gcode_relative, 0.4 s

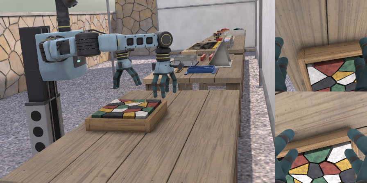R 564 -261 152, 0 0 -100, -41 -91 0, 79, tips 19 -48 131, 19 48 131, -19 48 131, -19 -48 131. L 334 79 126, 11 -9 -99, 96 -24 13, 112, tips 19 66 131, 19 -65 131, -19 -65 131, -19 66 131. Base. Camera 694 -1665 464, -17 96 -21, 98 16 -7

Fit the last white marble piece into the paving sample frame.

T1 G91 G1 X-0.1 Y0.4 Z0.2 A0.0 B0.0 C0.0 S79.9
T2 G91 G1 X17.2 Y80.2 Z15.0 A2.8 B3.6 C3.0 S111.5
